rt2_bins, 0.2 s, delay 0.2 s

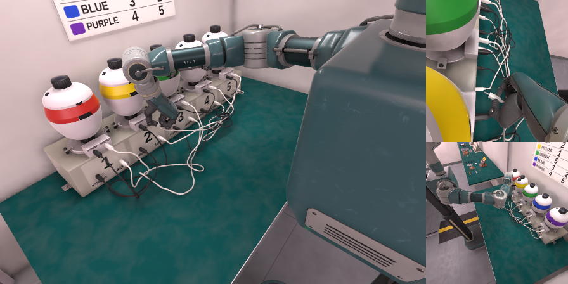R 592 -60 116, 29 29 -91, -45 -80 -39, 0, tips 20 35 106, 19 55 108, 7 45 62, -10 43 55, -22 42 51. Base. Camera 63 287 538, 51 -59 -62, -77 -64 -3

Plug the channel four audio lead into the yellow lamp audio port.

0 128 128 127 125 115 154 255 128 128 128 128 127 127 128 128 128 128 128 128 128 128 128 128 128 128
